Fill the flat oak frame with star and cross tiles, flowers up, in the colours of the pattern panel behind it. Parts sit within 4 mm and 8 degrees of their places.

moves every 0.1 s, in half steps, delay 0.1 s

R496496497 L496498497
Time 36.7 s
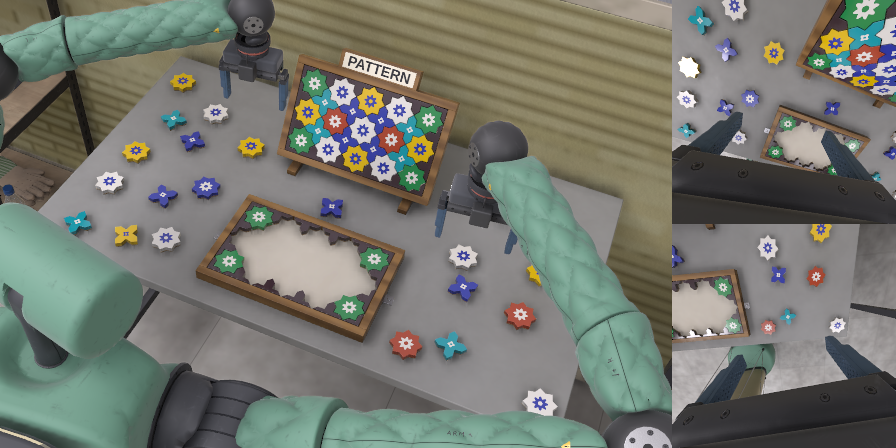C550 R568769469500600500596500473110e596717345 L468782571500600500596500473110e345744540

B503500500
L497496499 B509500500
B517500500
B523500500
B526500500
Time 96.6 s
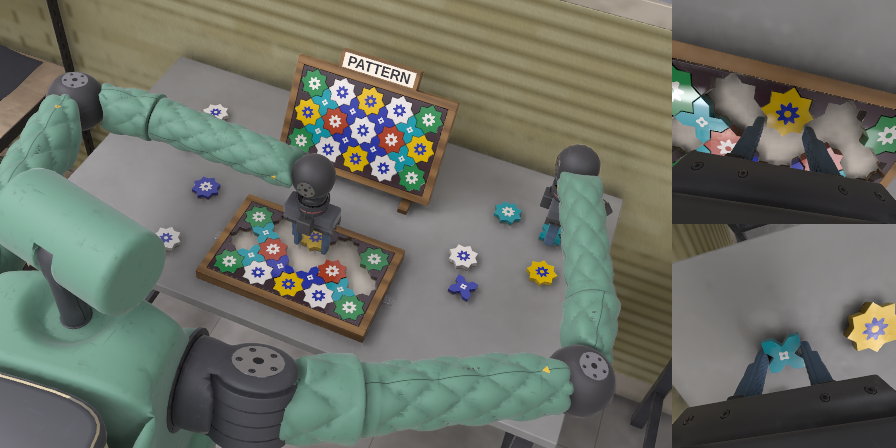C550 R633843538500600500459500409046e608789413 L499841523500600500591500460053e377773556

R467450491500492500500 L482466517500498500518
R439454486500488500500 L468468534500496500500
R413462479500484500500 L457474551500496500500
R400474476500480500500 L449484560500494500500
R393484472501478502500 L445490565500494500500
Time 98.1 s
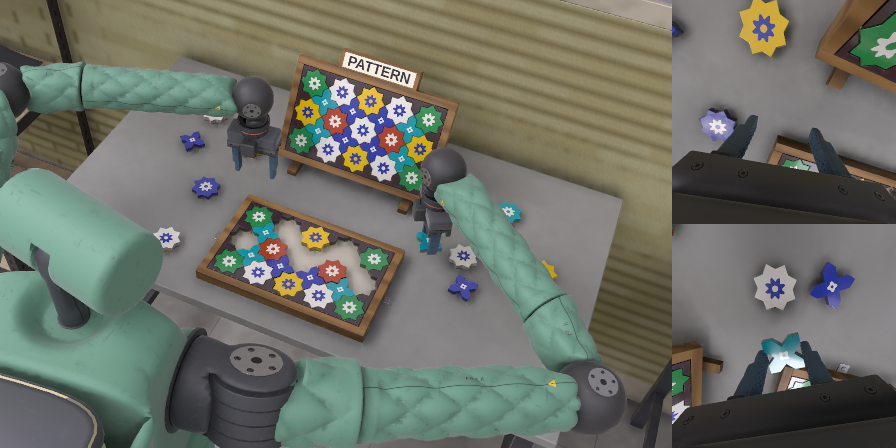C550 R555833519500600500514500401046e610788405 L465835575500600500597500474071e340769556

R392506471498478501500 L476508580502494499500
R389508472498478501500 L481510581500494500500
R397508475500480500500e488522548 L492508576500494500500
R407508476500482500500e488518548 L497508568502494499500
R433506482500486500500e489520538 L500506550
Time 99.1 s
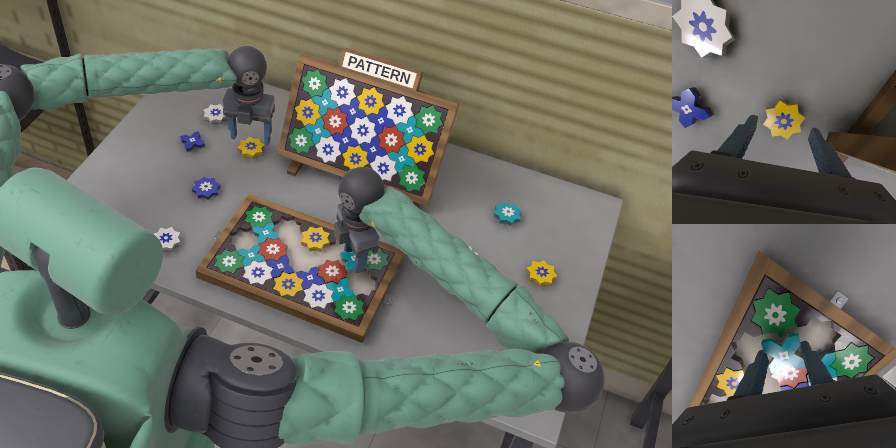C550 R522837510500600500537500407046e607794418 L461838601500600500598500480071e342771556

hold
hold
R497508499 L500508496
R497518499 L501518497
R497522499 L499522498
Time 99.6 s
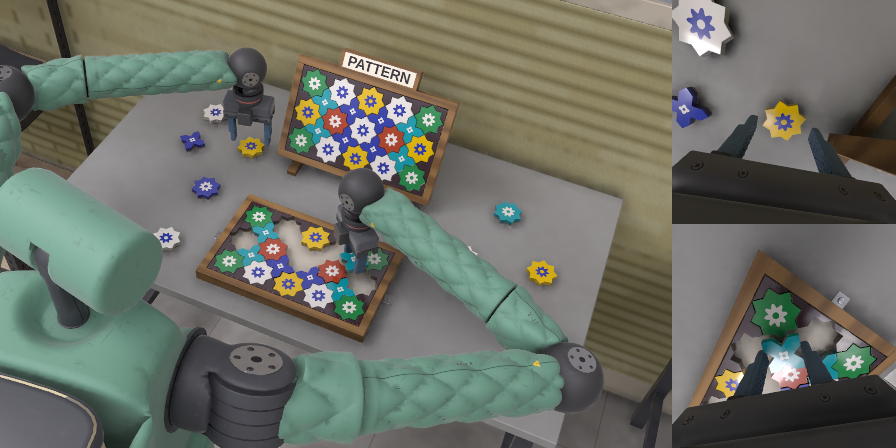C550 R522839510500600500537500407046e606795418 L462841601500600500598500481071e343772556

R497520499 L497518499
R497514499 L496514497
R497506499499500498510 L497506499500500500478
R499500498499500498507 L497502499
L496498497
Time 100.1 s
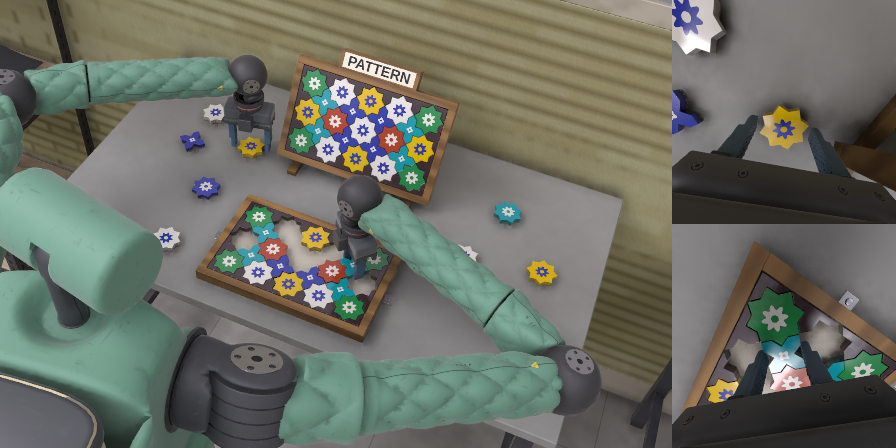C550 R522843510500600500537500407050e606797418 L461844601500600500598500481059e343774556

hold
R497498499
hold
R497496499 L497496499
R497486499 L497484499
R499476498 L498468497
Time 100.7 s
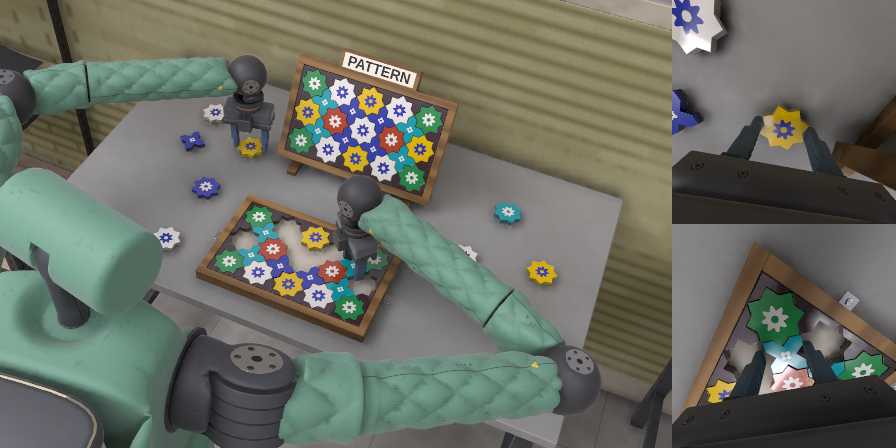C550 R522842511500600500537500407053e606797418 L461844601500600500598500481059e343774556

R509470495500496500500 L498458485
R521466493500492500506 L499454469500498500500
R541470491500488500500 L500458443500496500500
R562474488500482500500 L500464418500494500500
R574482484500478500500 L499476402500494500500e493490499
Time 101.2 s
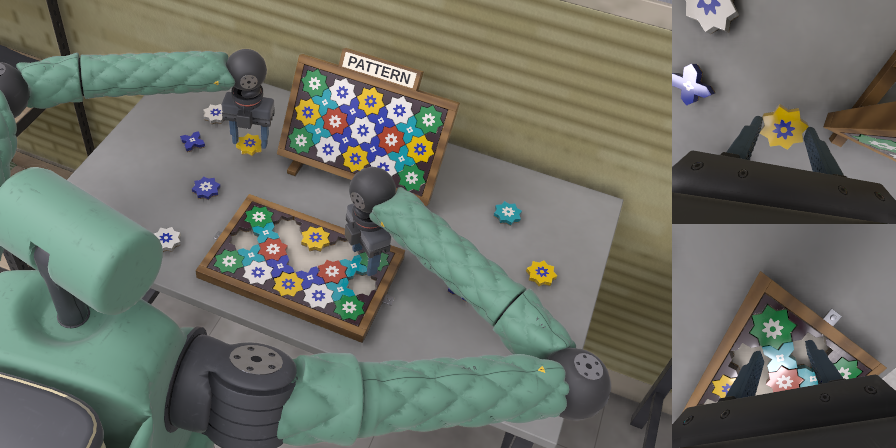C550 R531835509500600500546500411059e609791410 L462833589500600501599500484059e339769556

R578488484500476500500 L499486395500494500500
R581494485500476500500 L500492393498492501500
R581496485500476500500 L498498394498492501500
R580500483500476500500e505472451 L498502394497494499500
R580502483499476498500 L500502393497494499500
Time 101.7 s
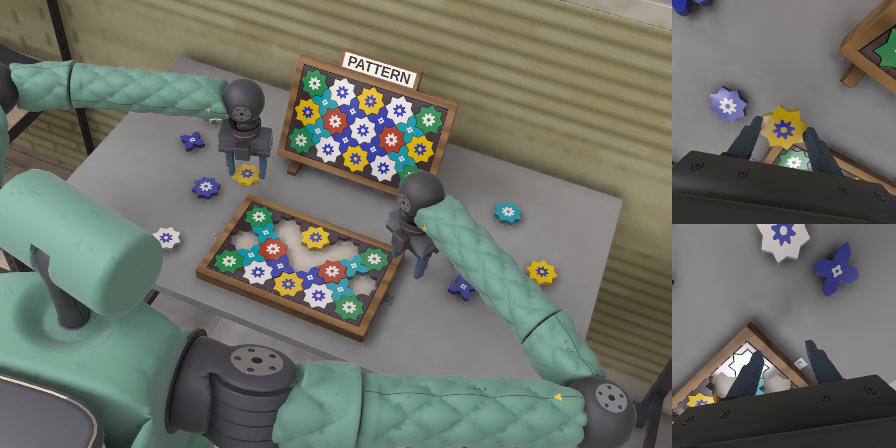C550 R554834505499600500565500424059e612783392 L462832559500600501600500490059e336768555

R580504483501478497500 L499504395500492500500
R578508484502478499500 L499510395500492500500
R576510485500478500500 L500512397498494501500
R568512487500480500500 L499510407498494501500e527512503
R547508490499484498500 L500508434e523504504
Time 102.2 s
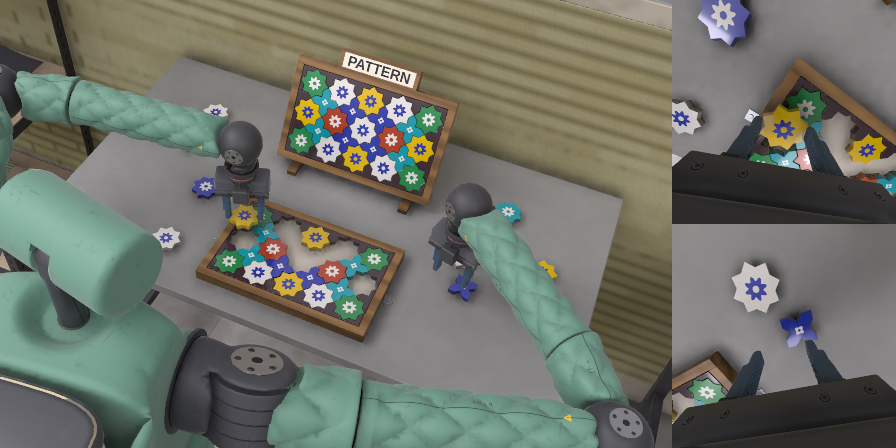C550 R576838501499600500580500440059e612777380 L463835532499600500600501497059e340770556

R528502493501490497500 L499504462499498498500e513508502
R512500498 L497502481
hold
R496496497500500500500
hold
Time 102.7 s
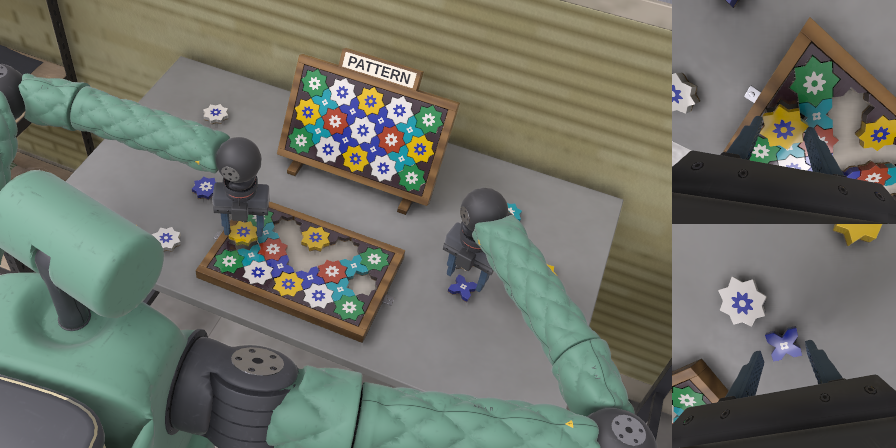C550 R580839500500600500582500443059e612777378 L463836526500600500600500498059e341771556

R499498498
R499508498 L500504500
R499520498 L498512501500498500500
R499526498 L497516499
R497524499 L497516499
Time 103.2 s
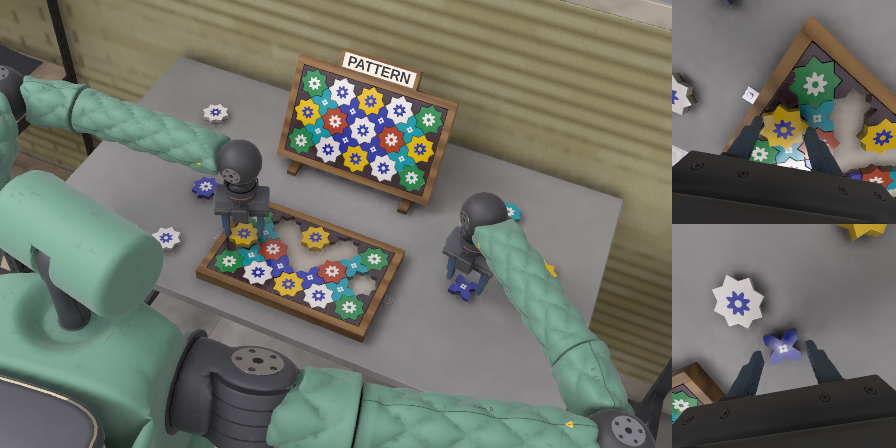C550 R580843500500600500582500443059e612778378 L463839527500600500600500499059e341772556

R497516499 L499510498
R496508497500500500478 L499504498500500500510
L497500499500500500507
R496498500
hold
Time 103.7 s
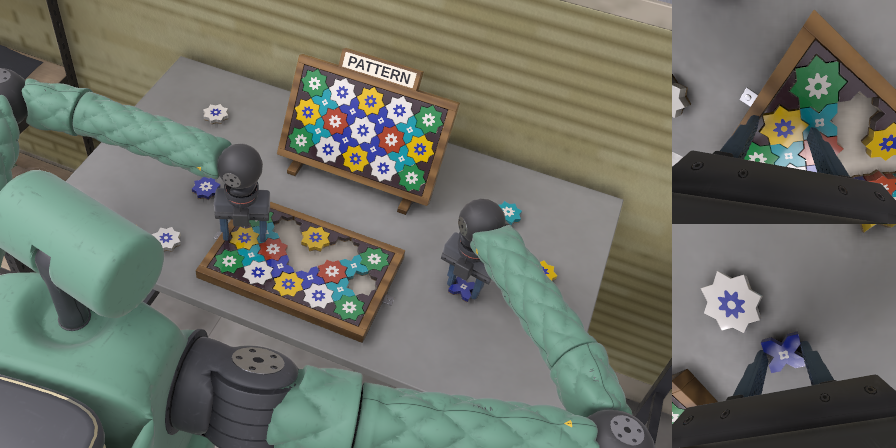C550 R580846500500600500582500443046e612779378 L463840527500600500600500499066e341773556

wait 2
R497494499
R497482499 L499490498
R496468500 L497482499
R487456501500502500500 L493476508502498499500
R471452505500506500500 L486476524502496499493
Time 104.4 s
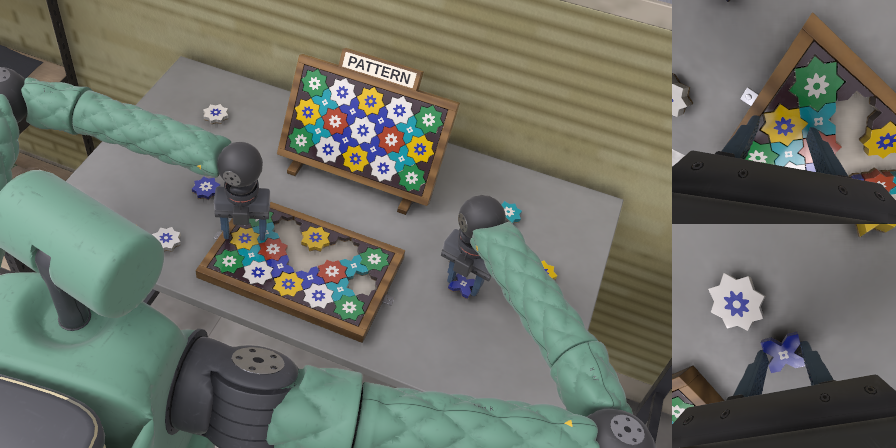C550 R579842501500600500582500443046e612778379 L463838527500600500600500499066e340772556

R446456514500510500500e502508540 L476478543500492500500
R422466520500514500500 L467482564500490500500
R410476523500516500500 L461486579500488500500
R403486524500518500500 L458492581500486500500
R404492525500518500500 L459496580500486500500
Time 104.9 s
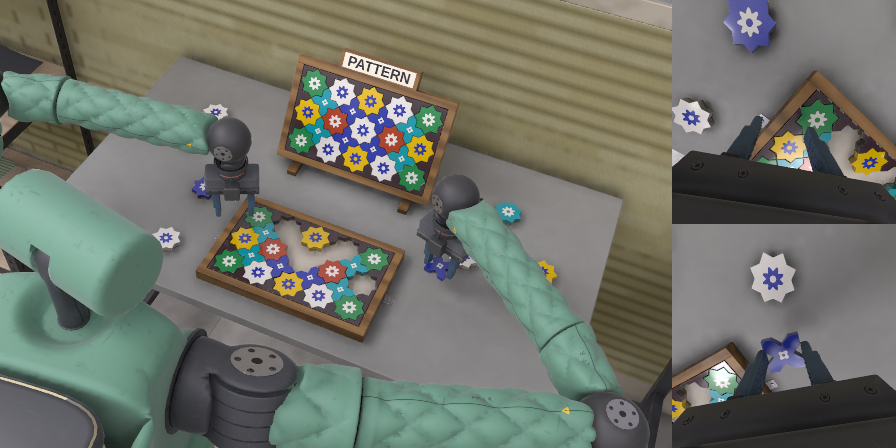C550 R561833505500600500575500434046e612782392 L455834543500600500600500508059e328769554

R402496525500518500500 L459496582500486500500
R402496525500518500500 L459496582500488500500e473498492
R399496524500518500500 L457498583503486501500e476494493
R402498525501518502500e480532589 L459498580503486501500
R400500526501518502500 L458500585500486500500
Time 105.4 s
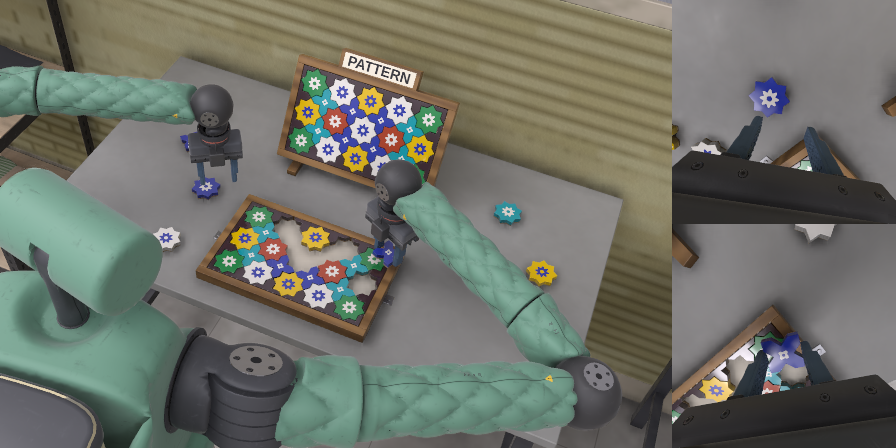C550 R534833512500600500562500421046e608791414 L444834566499600500598500521059e318768551

R402500525500518500500 L460500584500486500500
R402506525500518500500 L459506582502486499500
R402508525500518500500 L457508583502486499500
R403508524500518500500 L459510580500488500500
R407508522500518500500 L462510576500488500500
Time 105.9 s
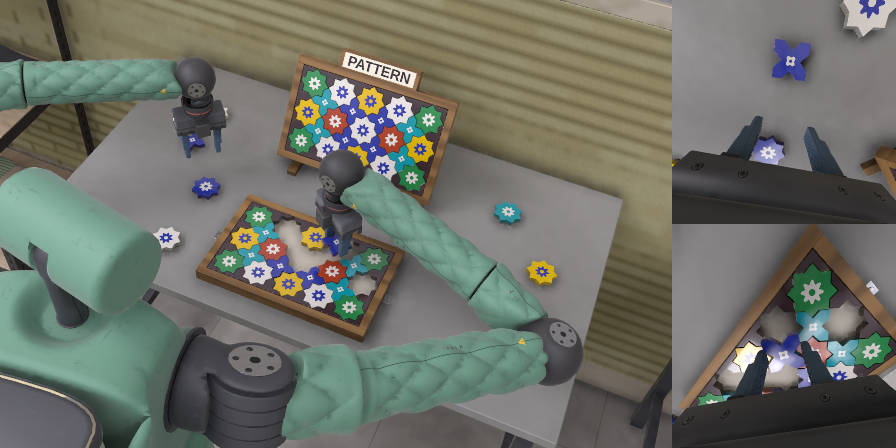C550 R507835520500600500547500412046e598801440 L433836590500600500594500534059e313770549

R418508520501516502500 L464510568502488499500
R437506514503512501500 L474506551503490501500
R463502507502506499500 L484502529
R483498502500502500500 L493498513
L498496501
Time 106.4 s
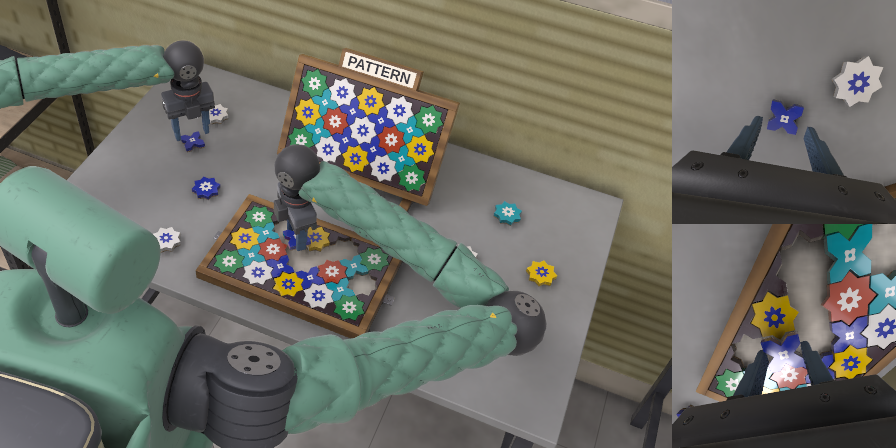C550 R490837524500600500537500407046e590806452 L426839604499600500591501541059e312771549

hold
R501498497
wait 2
L501496497
R501498497
L501496497
